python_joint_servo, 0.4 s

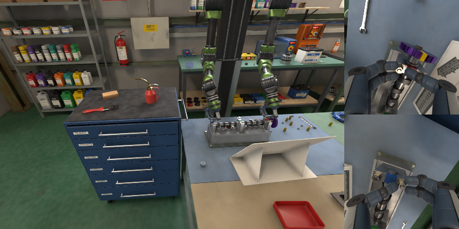R joints 12 -3 89 27 -56 133, 485 -268 156, -3 0 -100, -91 -42 2, 11, tips 0 -15 130, 12 14 131, -12 12 131. L joints -22 -1 86 -28 -56 -132, 490 105 157, -2 0 -100, 96 28 -2, 10, tips 0 14 129, 12 -14 131, -12 -12 131. Torso joints 841. Base. Camera 1364 -581 802, -83 4 -56, 6 100 -2
right.servo_j([0.217, -0.061, 1.552, 0.479, -0.984, 2.325])
right.gripper.move(0.011)
right.move_thumb(0.000, -0.015, 0.130)
right.move_index(0.012, 0.014, 0.131)
right.move_middle(-0.012, 0.012, 0.131)
left.servo_j([-0.377, -0.015, 1.505, -0.493, -0.982, -2.312])
left.gripper.move(0.010)
left.move_thumb(0.000, 0.014, 0.129)
left.move_index(0.012, -0.014, 0.131)
left.move_middle(-0.012, -0.012, 0.131)
torso.move(0.841)
base.move(0.000, 0.000, 0.000)

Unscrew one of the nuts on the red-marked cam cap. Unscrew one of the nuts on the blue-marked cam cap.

right.servo_j([0.161, -0.093, 1.579, 0.239, -0.817, 2.768])
right.gripper.move(0.006)
right.move_thumb(0.000, -0.014, 0.129)
right.move_index(0.012, 0.006, 0.131)
right.move_middle(-0.012, 0.011, 0.131)
left.servo_j([-0.322, -0.049, 1.531, -0.252, -0.815, -2.742])
left.gripper.move(0.003)
left.move_thumb(0.000, 0.006, 0.129)
left.move_middle(-0.012, -0.011, 0.131)
